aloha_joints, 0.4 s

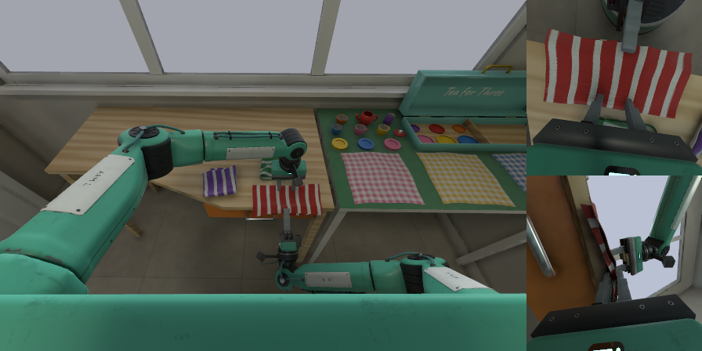R joints 28 24 -97 86 -89 -97 27, 476 -81 743, 89 1 46, -46 1 89, 11. L joints 74 4 -99 74 79 -77 -107, 569 -85 759, -4 0 -100, 0 100 0, 40. Torso joints 611. Base. Head 0 52. Camera 130 -1 1395, 61 0 -79, 0 -100 0
[1.292, 0.062, -1.720, 1.300, 1.377, -1.350, -1.865, 0.37, 0.483, 0.424, -1.695, 1.505, -1.561, -1.686, 0.478, 0.10, 0.611, 0.000, 0.000, 0.000, -0.002, 0.907]

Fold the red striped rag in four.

[1.292, 0.062, -1.720, 1.299, 1.377, -1.350, -1.866, 0.37, 0.488, 0.422, -1.693, 1.498, -1.561, -1.680, 0.480, 0.05, 0.611, 0.000, 0.000, 0.000, -0.002, 0.907]
